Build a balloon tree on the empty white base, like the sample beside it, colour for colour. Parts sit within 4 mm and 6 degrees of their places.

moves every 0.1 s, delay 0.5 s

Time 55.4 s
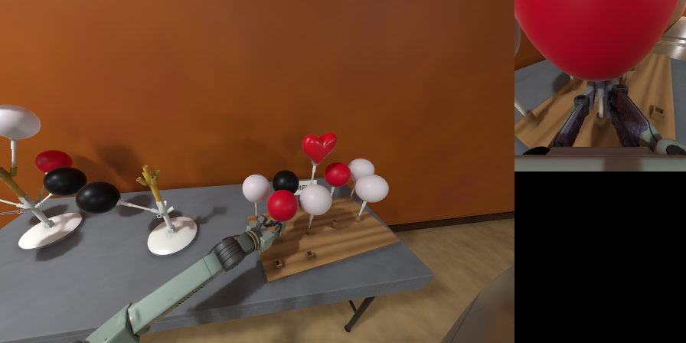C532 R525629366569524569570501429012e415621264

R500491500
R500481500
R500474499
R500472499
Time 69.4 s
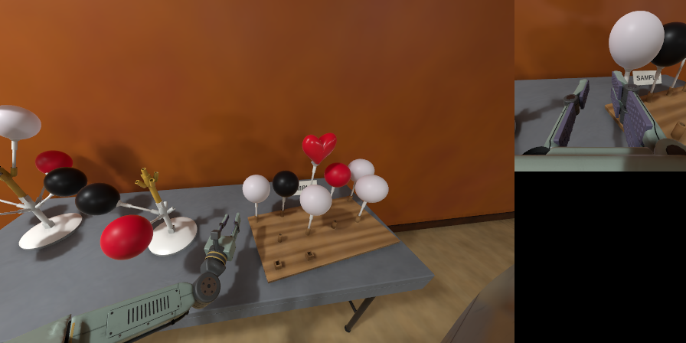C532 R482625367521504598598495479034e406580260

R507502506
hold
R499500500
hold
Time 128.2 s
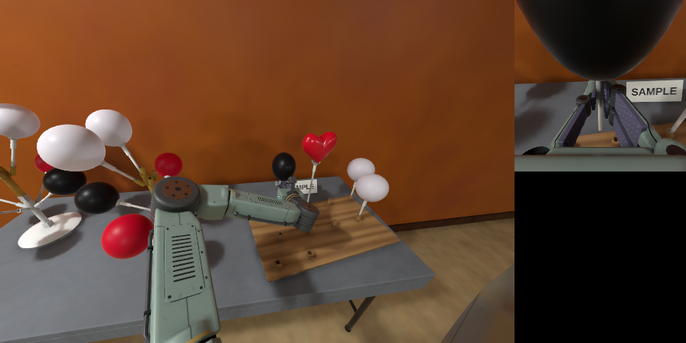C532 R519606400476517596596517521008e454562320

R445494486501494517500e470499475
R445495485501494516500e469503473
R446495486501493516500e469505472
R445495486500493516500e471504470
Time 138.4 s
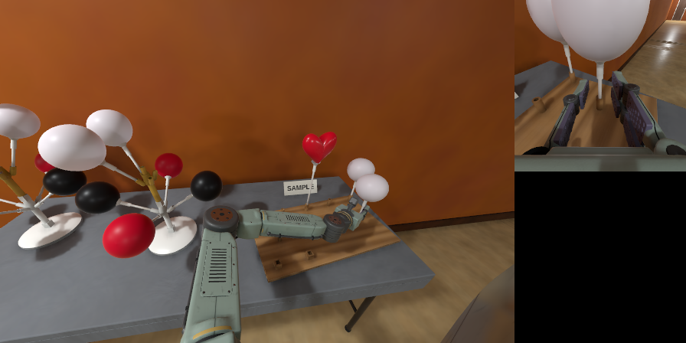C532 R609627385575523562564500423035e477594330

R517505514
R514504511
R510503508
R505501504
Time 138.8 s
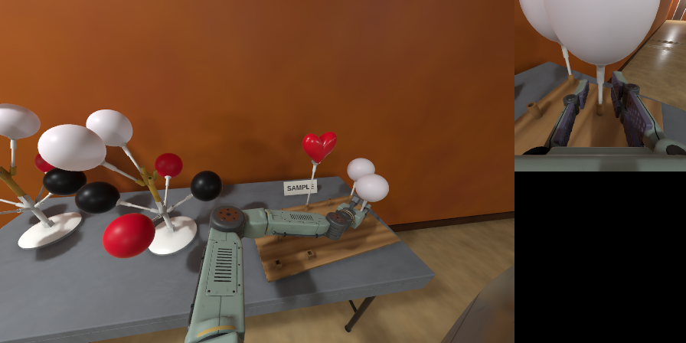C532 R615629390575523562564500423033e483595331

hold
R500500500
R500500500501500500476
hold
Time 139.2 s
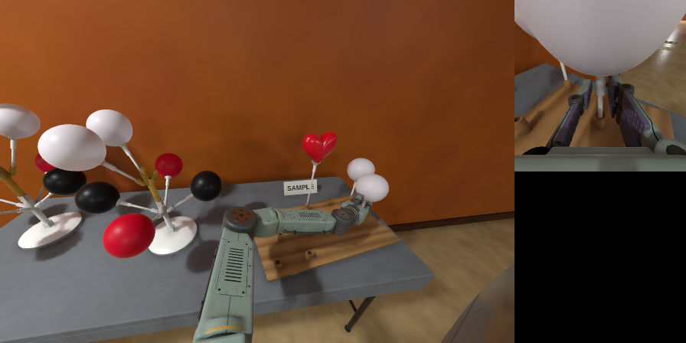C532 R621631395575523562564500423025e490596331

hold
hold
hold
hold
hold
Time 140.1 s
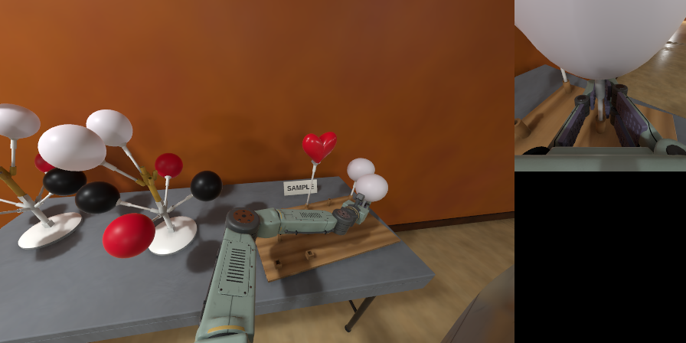C532 R621631395575522562564500423011e491597331

R500482500
R500474500
R499471500
R497468499
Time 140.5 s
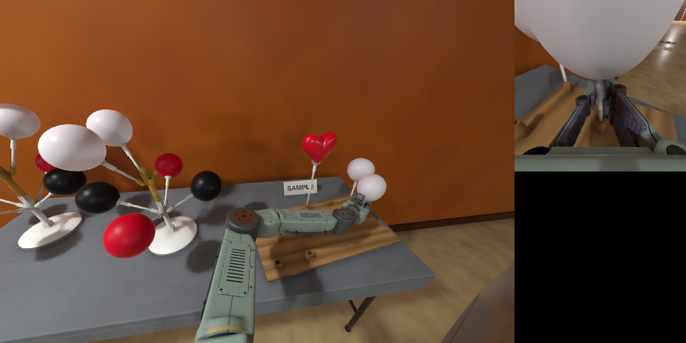C532 R621631395575522562564500423009e491597331

R494466498500499500500
R484462497501497501500
R473461495502495502500
R464461493502494502500
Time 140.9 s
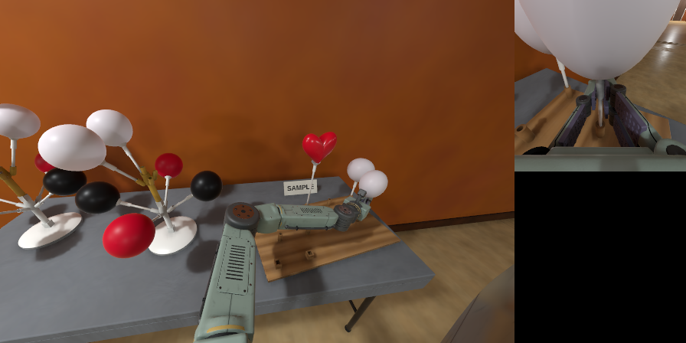C532 R621623395575522562564500423008e490588332

R459463492502493502500
R456465493502493503500
R454467494502492503500
R452468494502492503500e466470481
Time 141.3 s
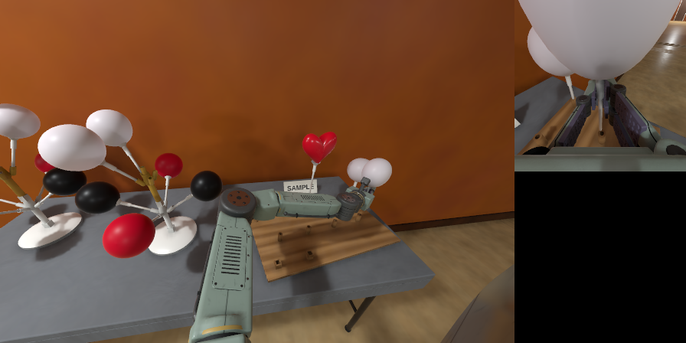C532 R616608394573522565566502425008e484574331

R451469494501492503500e463487483
R451471496501492504500e463494483
R449472497501491504500e463498483
R448474497500491504500e464501482
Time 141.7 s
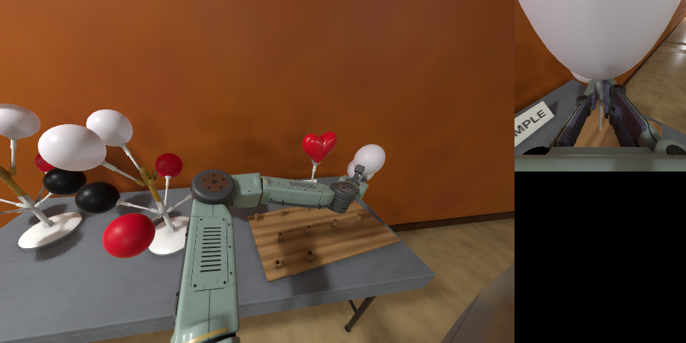C532 R599592391565523572573506432008e471558326

R448476498499491504500e466502481
R446477500499490504500e467505481
R446478501499490504500e470499478
R446480501498491503500e472492474
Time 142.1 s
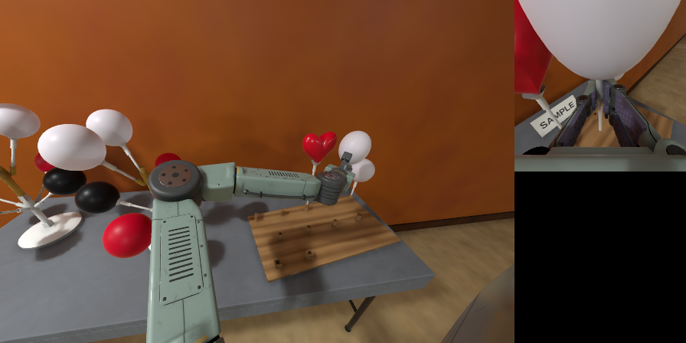C532 R578579388555524580580512441008e455553318

R445480502498491503500e472500476
R444482503498490504500e474502477
R444485504497490504500
R444486504497490503500
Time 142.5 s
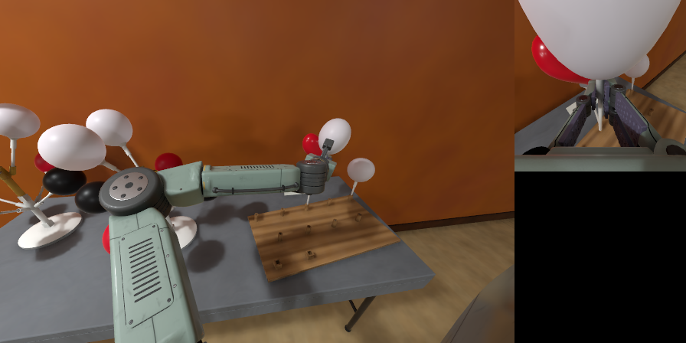C532 R556569387542528586587516452008e441554309

R443487504497490503500
R443489504497491503500
R444490504497491503500e482511481
R444490504497491502500e484515484
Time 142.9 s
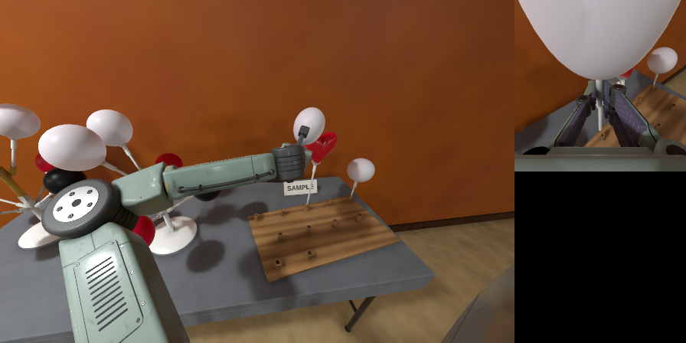C532 R533562387529533590591519464008e430552298

R442492505497490502500
R443492505498490502500
R442493504498490502500
R442494503497491502500
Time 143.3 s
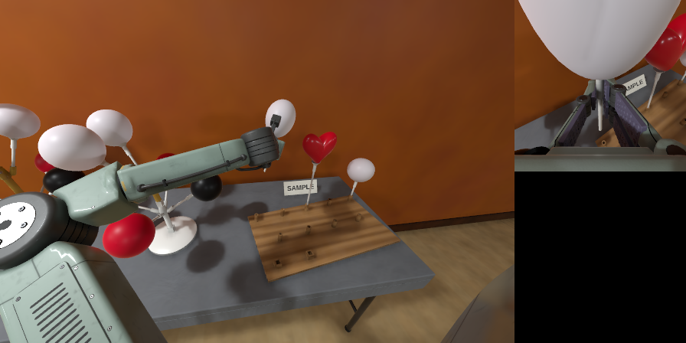C532 R509557388515538591594522475008e422552287

R443495503497491501500
R442494503498491501500
R442495502499491501500e493500481
R442496502499491502500e493500481
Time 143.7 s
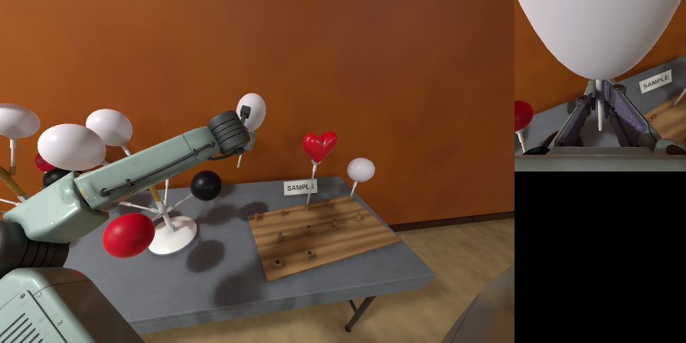C532 R484553390502542591596524487008e417554278

R443496501499491502500e495499484
R444497501499492501500
R445497500499492501500
R449498499500493501500
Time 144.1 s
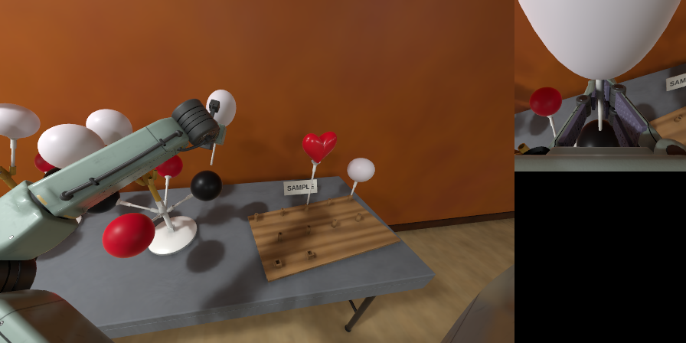C532 R460551391490545589597525499008e413555270

R455499499500493501500e497501490
R467501498500495500500e499495489
R477503497500496500500e499496490
R487508496e498501492
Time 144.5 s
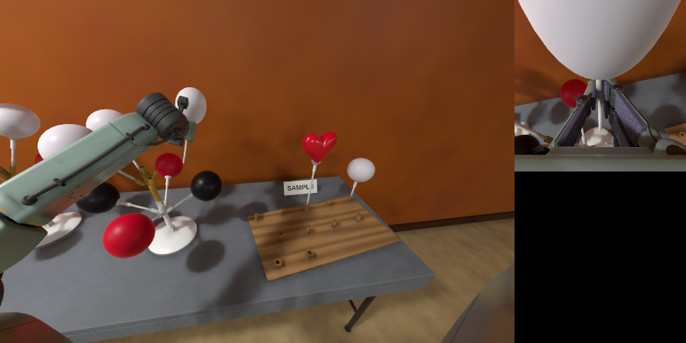C532 R436549391478546586596527510008e411556264

R493512496
R498508498
R501503499
hold
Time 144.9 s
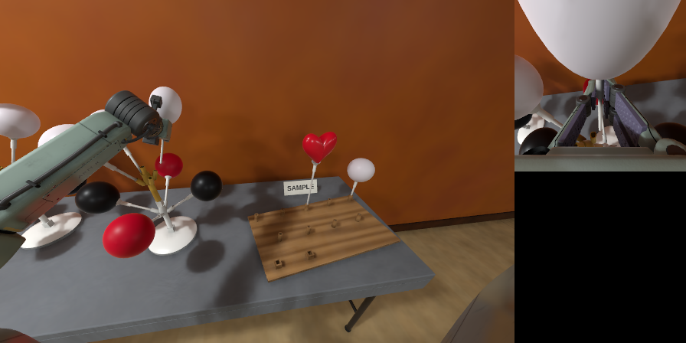C532 R419549390471547584595527518008e410555259

R500500500
hold
R499501500
R499503499
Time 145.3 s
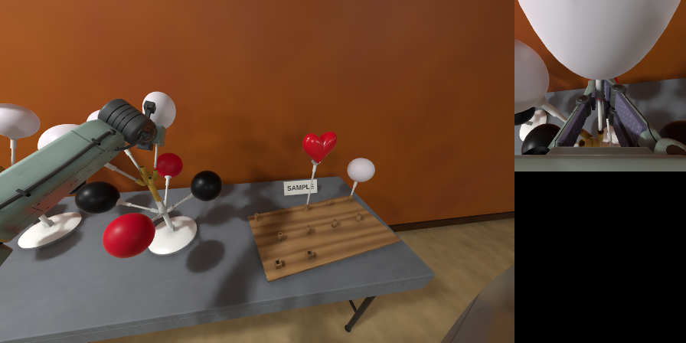C532 R416553389470546583594527519008e409557257

R498505499
R498506498
R499506498
R499505498
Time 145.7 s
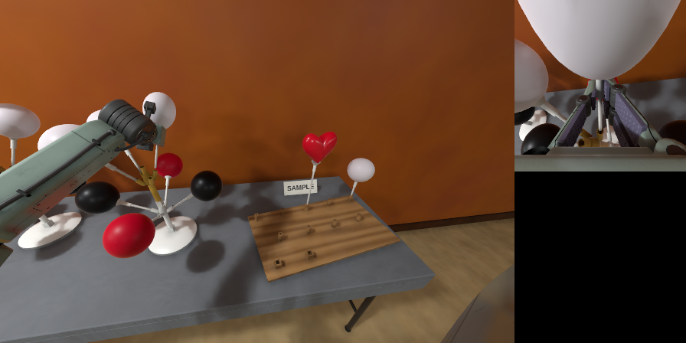C532 R416553389470546583594527519008e409557257

R499505498
R499506498
R499506498
R498506498
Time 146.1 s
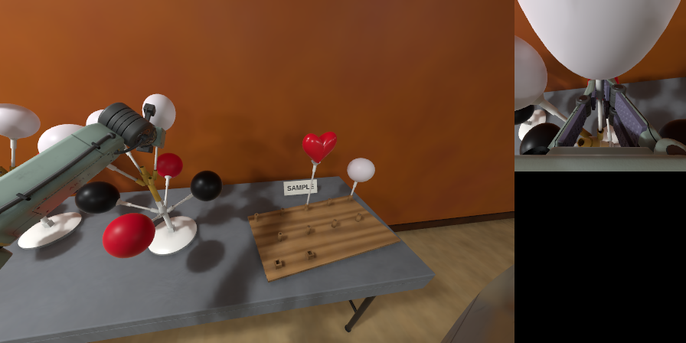C532 R416555388470546583594527519008e409558256

R498506498
R499505498
R499505498
R499505498
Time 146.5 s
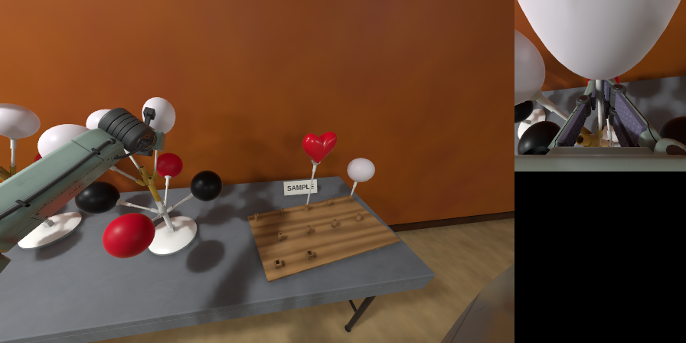C532 R415557387470546583594527519008e408560255

R499506498
R499506498
R499505499
R498507499500500500500
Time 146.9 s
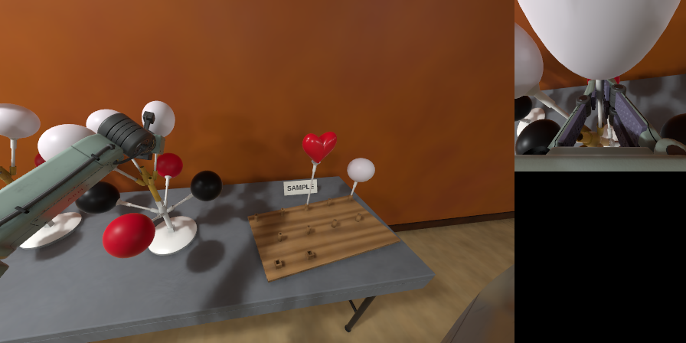C532 R415559387470546583594527519008e407561254

R500500501
R500500502
hold
hold
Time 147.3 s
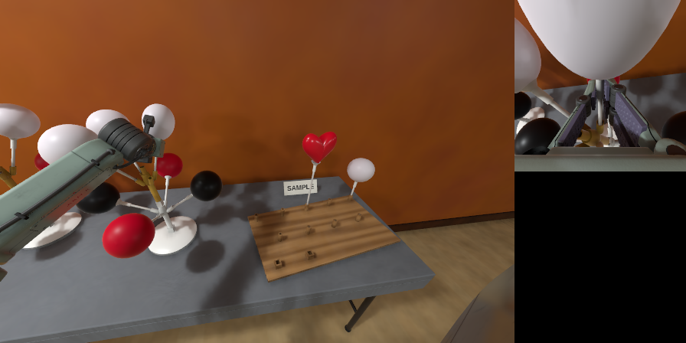C532 R414561386470546583594528519008e407562253

hold
hold
R500501500500500500534
hold
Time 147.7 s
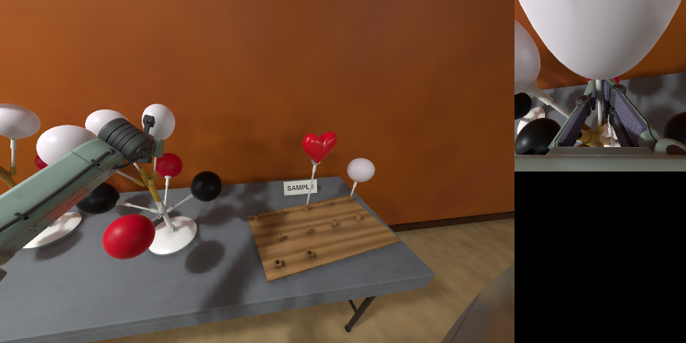C532 R414561386470546583594528519008e407562253

hold
hold
hold
hold
hold
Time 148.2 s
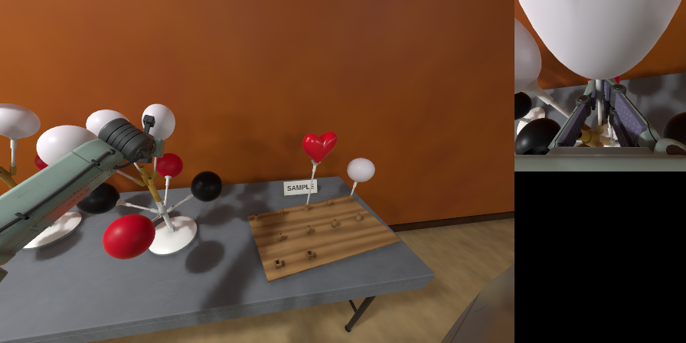C532 R414561386470546583594528519012e407562253

hold
hold
hold
hold
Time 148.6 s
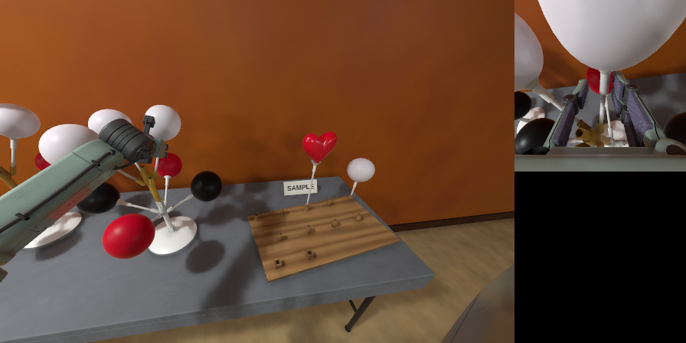C532 R414561386470546583594528519043e407562253

R503496493500500500492
R506491484
R509486475
R512484470
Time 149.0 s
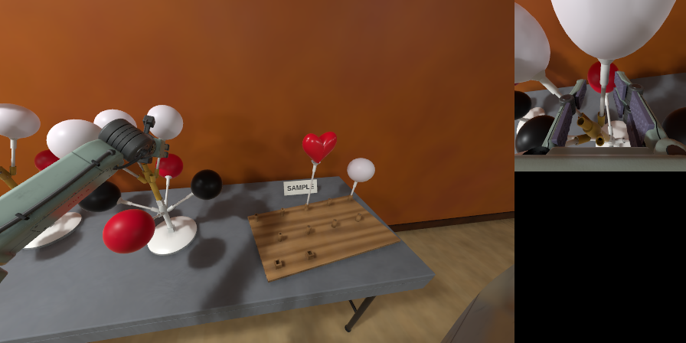C532 R414561386470546583594528519042e407562253

R519487472499501499500
R528493477498503498500
R539500484497505497500e502492495
R549507490496506497500e503490504
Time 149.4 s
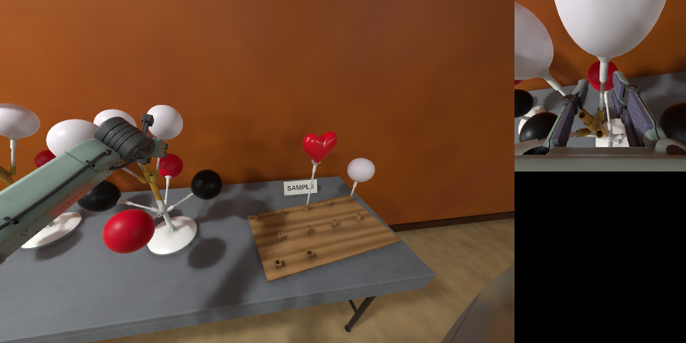C532 R417558380469546583594528519035e407561249

R554513497495507496500e503492514
R555516502495507496500e503494521
R554518505496507496500e505494526
R555519507496506496500e506493529
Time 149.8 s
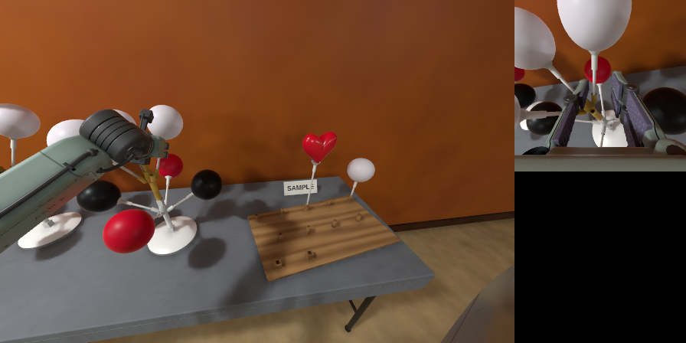C532 R428555370474548584595526515034e407558243

R554520509496505496500e507494532
R552520510496505496500e509495535
R552521511497505496500e510497536
R553521511498505496500e512497537
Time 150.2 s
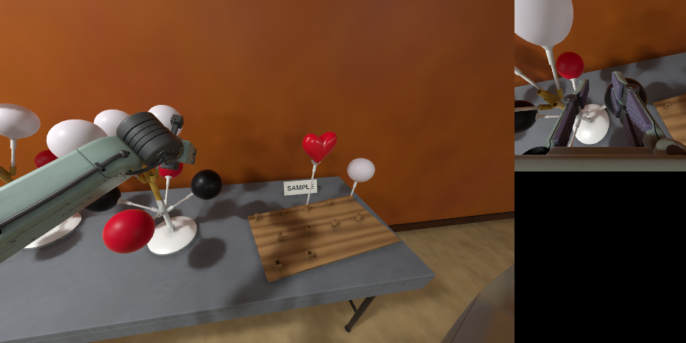C532 R451561370485554582598521504034e409555251

R552521511499504496500e514498537
R552521511500503496500e517498538
R551520511501503497500
R553520510502504497500
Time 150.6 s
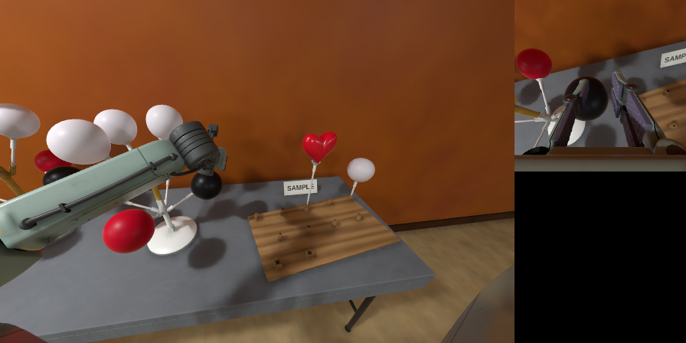C532 R474569375494559580599516496034e413553266

R552520510503504497500
R552520510504504497500
R553520511504504497500
R553520511504504497500
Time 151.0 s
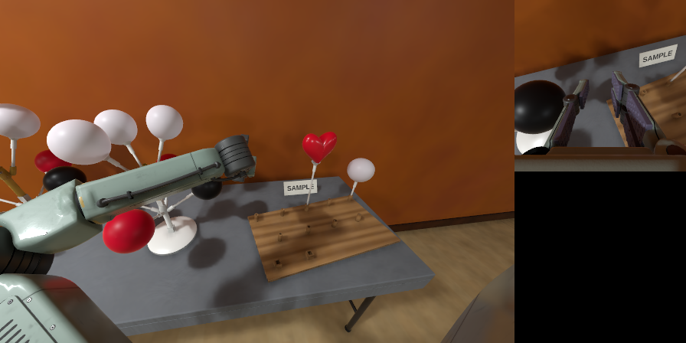C532 R495578380500560580599511491034e420552282

R552519510505505497500
R552519510505505497500
R552520511505506496500
R551520511505506497500
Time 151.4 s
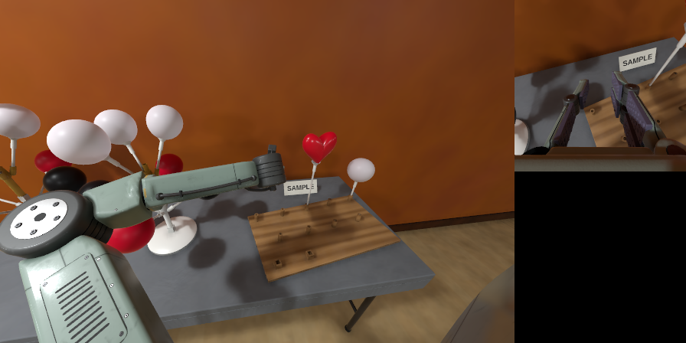C532 R518587384507556583599507486034e430555299

R552520511505506497500e535517526
R552519512505506497500
R552519513506506497500
R551520513506506497500
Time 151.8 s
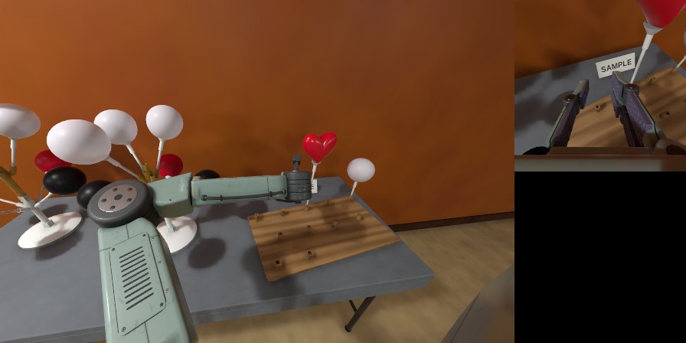C532 R540595389515550586598504480034e443561313

R551520513505507497500
R551520514505507497500
R551520515505507497500
R550520516505506497500
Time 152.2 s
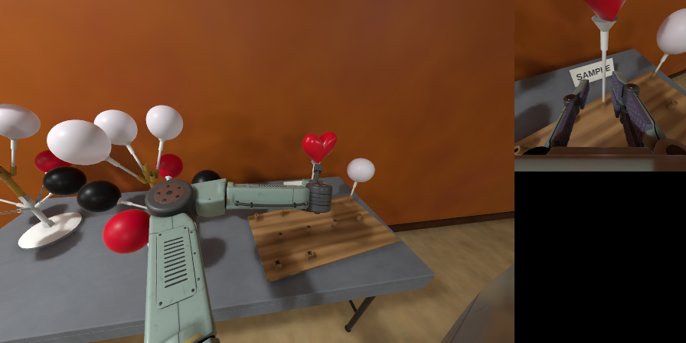C532 R562604394524542587596502472034e459569324

R549519517505506497500
R549520518505507497500
R547519520504507498500
R544518521504506498500e540516499
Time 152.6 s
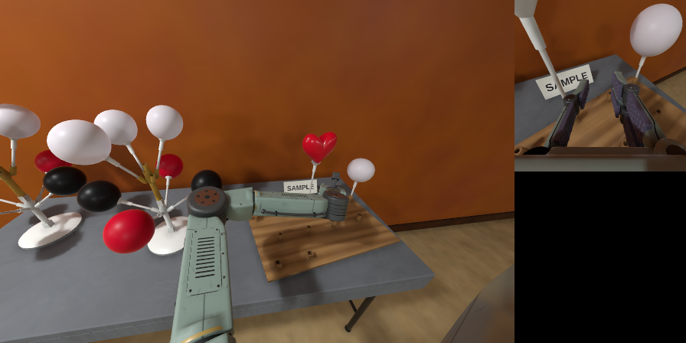C532 R585612400534535587593501463034e475580330

R536515521503504498500
R528512519502503498500
R519508517501502499500
R511505514
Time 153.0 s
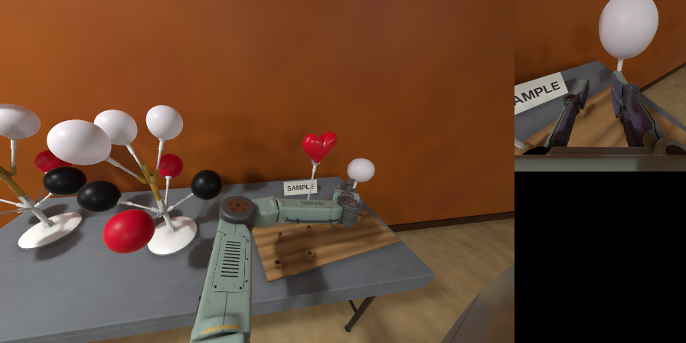C532 R606621408543528586589500455034e493589332

hold
R499501503
hold
R499500501
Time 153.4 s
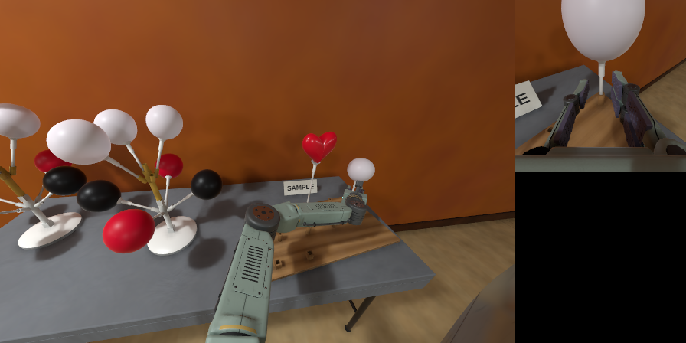C532 R619626415548524584587500451034e507594331

hold
hold
R503501506
R507503513500501500500
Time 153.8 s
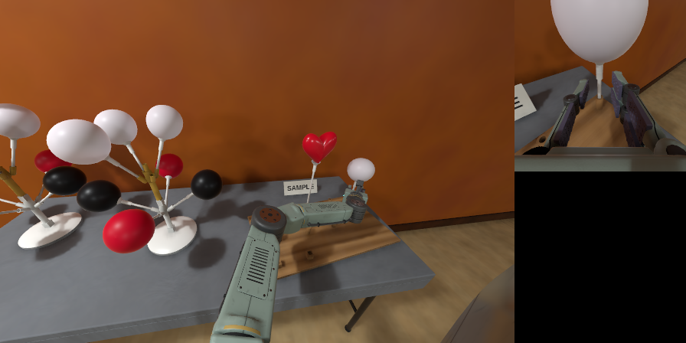C532 R620627417548524584587500450034e509594330

R510505517
R511506519501500500490
R512506520501500500500
R512506520
R509504516
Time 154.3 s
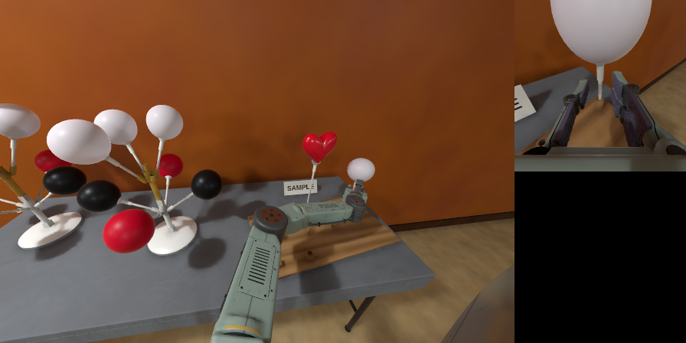C532 R621627420549524584587500450034e512595330

R507503511
R503502506
hold
hold
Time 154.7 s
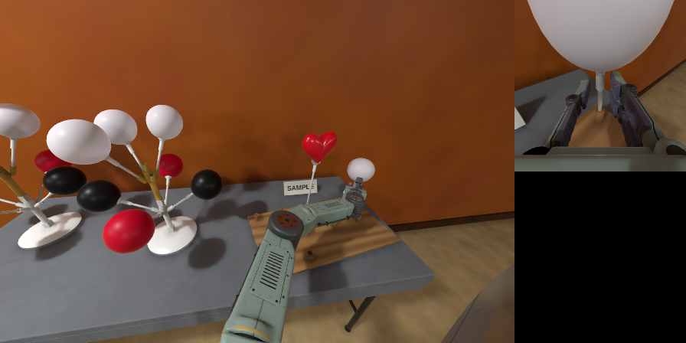C532 R626630428549523584586500450024e523597327

R500499500500500500476
hold
hold
hold
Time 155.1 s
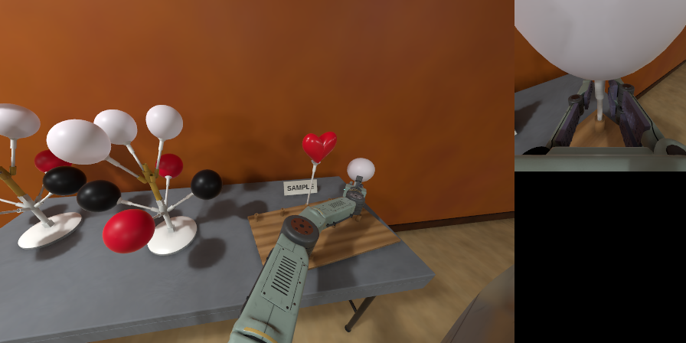C532 R628631431549523584586500450024e529598324

hold
hold
hold
hold
hold
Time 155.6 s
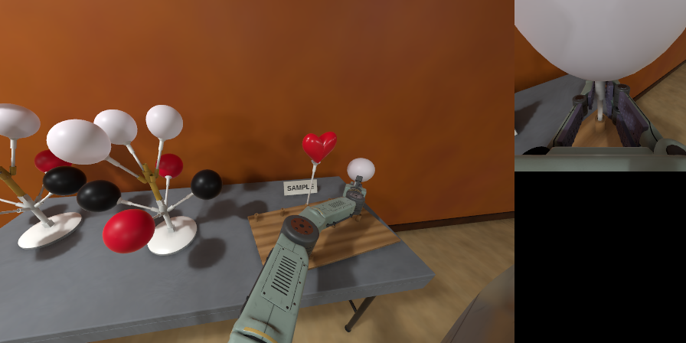C532 R628630431549523584586500450012e529597324

hold
R500492500
R500482500
R500474500
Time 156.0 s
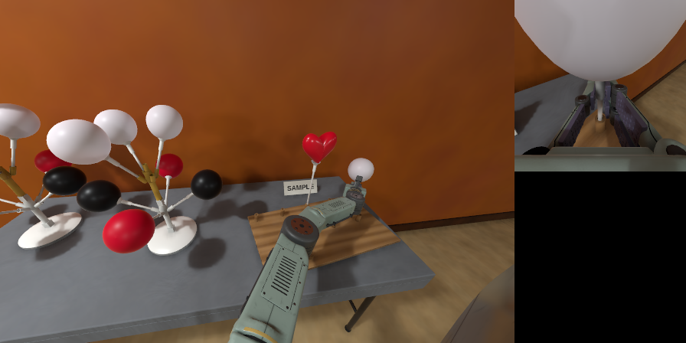C532 R628630431549523584586500450010e529597324

R500472500
R499470498
R496469496500499501500
R489467490501498503500
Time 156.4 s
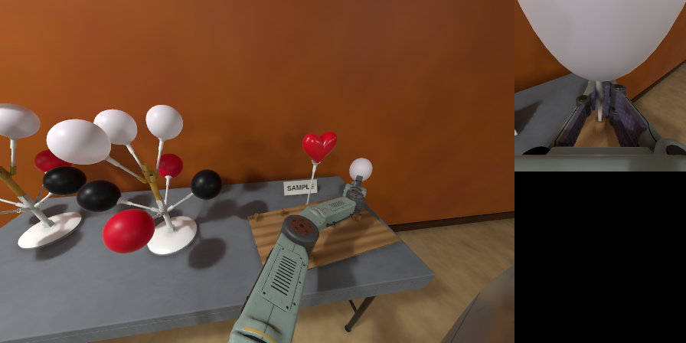C532 R628628431549523584586500450008e528595325

R483467483503497505500
R475467477505496507500e465469509
R470468473506496507500
R466470471507496507500
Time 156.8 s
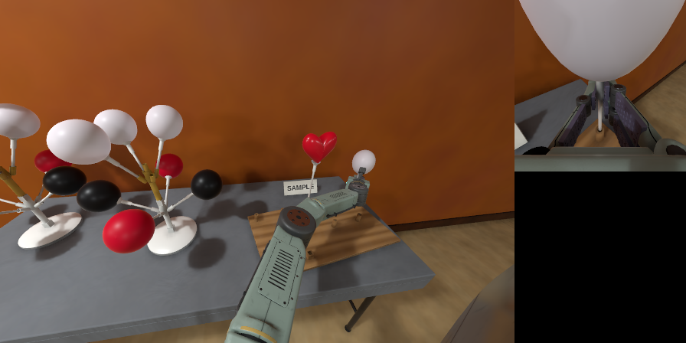C532 R627616431549523584587500450008e524588327

R463472470508497506500
R463473470510498505500
R461473470511499504500
R459475470512500503500e457480495
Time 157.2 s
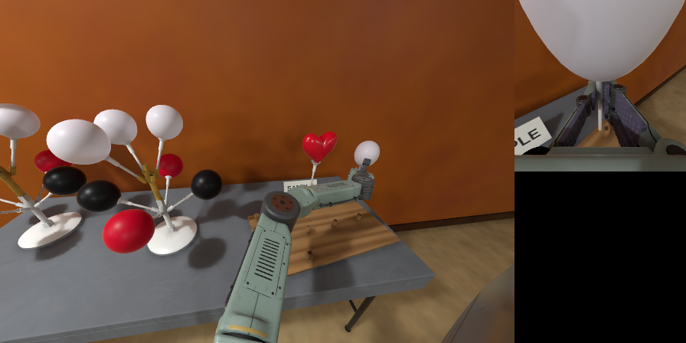C532 R619602423543522588588510454008e510576331

R457477472512501502500e455481492
R457478474513502501500
R456479475513503500500
R454480477513504499500
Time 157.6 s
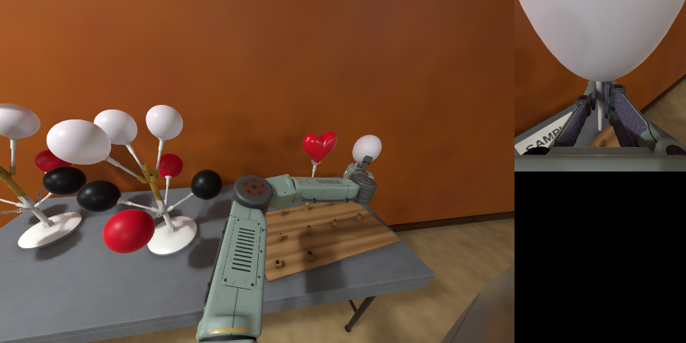C532 R604590410538515591588523459008e492567331

R452481479513505498500
R451482481512505498500
R450483482511505497500e444501472
R449484484510505497500
